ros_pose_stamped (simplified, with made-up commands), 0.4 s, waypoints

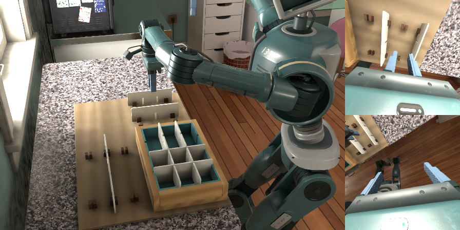R 360 -280 325, 0 0 -100, 6 -100 0, 110. L 486 -55 107, 0 1 -100, 32 -95 -1, 28. Base. Camera 286 1167 773, 9 -84 -54, -99 -11 0
right_pose: {position: {x: 0.3604, y: -0.2796, z: 0.3251}, orientation: {x: 1.000, y: 0.029, z: 0.002, w: 0.001}}
right_gripper: {position: 0.1100}
left_pose: {position: {x: 0.4863, y: -0.0550, z: 0.1074}, orientation: {x: -0.987, y: -0.162, z: 0.001, w: 0.004}}
left_gripper: {position: 0.0284}
base: {forward: 0.0000, left: 0.0000, turn_left: 0.000}

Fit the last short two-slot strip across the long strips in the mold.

right_pose: {position: {x: 0.3604, y: -0.2798, z: 0.3251}, orientation: {x: 1.000, y: 0.029, z: 0.002, w: 0.001}}
left_pose: {position: {x: 0.5029, y: -0.0983, z: 0.0926}, orientation: {x: -0.987, y: -0.161, z: -0.002, w: 0.001}}
base: {forward: 0.0000, left: 0.0001, turn_left: 0.000}
